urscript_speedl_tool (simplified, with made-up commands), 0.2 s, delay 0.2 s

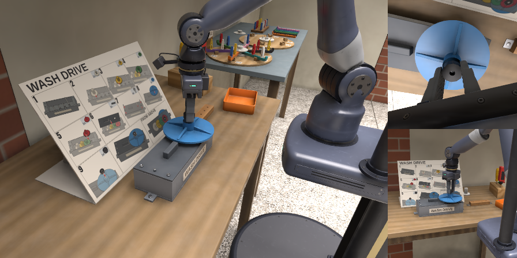R 4 363 689, 0 100 0, -9 0 100, 29. Base. Camera 493, 2 51 86, 100 -4 0

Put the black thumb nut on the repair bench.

speedl(in_tool([0.000, 0.000, 0.000, 0.00, 0.00, -1.94]), a=5)
rq_move(255)
set_base([0.000, 0.000, 0.00])
